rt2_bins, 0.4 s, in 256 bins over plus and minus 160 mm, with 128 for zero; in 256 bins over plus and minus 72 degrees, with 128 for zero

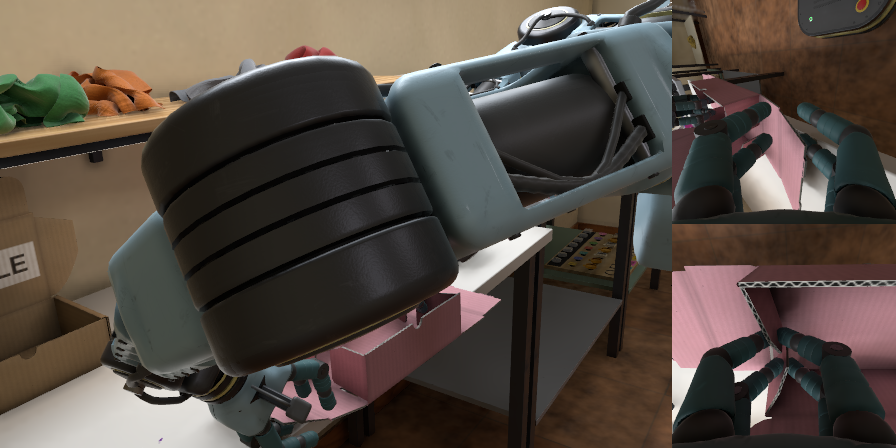R 440 -51 44, 14 -1 -99, 6 100 -1, 0, tips 18 -13 129, 19 0 128, -19 7 130, -19 -7 131. L 385 261 51, -4 -70 -71, 5 71 -70, 24, tips 18 20 131, 19 -20 131, -19 -20 131, -19 21 131. Base. Camera 8 653 428, 60 -74 -30, -79 -62 -5

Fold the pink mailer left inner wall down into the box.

0 128 128 128 128 128 128 254 128 128 128 128 128 128 128 128 128 128 128 128 125 90 171 128 128 128 200 128 128 128 128 128 128 128 128 128 128 128 128 128 128 128
